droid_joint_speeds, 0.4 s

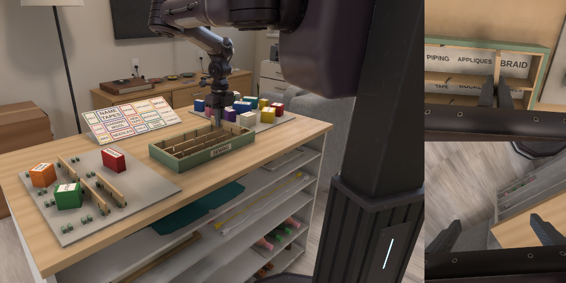R joints 92 80 -98 112 -84 -2 123, 393 -380 167, 0 0 -100, 0 100 0, 110. L joints 84 27 -108 81 -69 -1 -11, 514 134 65, -1 0 -100, 41 -91 0, 5. Torso joints 766. Base. Camera -489 490 467, 87 -28 -41, -31 -95 0

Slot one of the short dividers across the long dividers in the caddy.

[0.00, 0.00, 0.00, 0.00, 0.00, 0.00, 0.00, 0.00, -0.04, -0.03, -0.02, -0.03, 0.04, -0.04, 0.00, 1.00, 0.000, 0.000, 0.000, 0.000]
